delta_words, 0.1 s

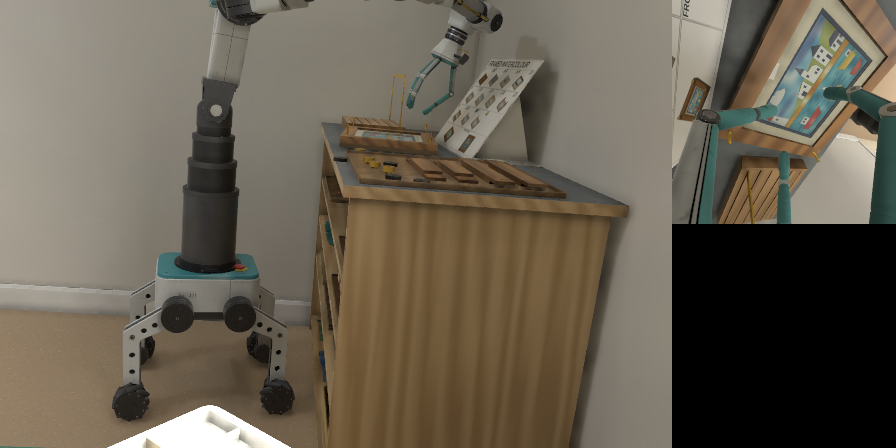R 250 107 1932, -35 94 3, -94 -35 5, 79, tips 0 -16 200, 53 31 199, -53 30 199. Base. Camera 1016, 2 23 97, 100 -8 0

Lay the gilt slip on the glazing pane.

R left 14 up 49 away 43 ccw 1 tipright 4 close 14t500500500i489494500m511494500 B500500500
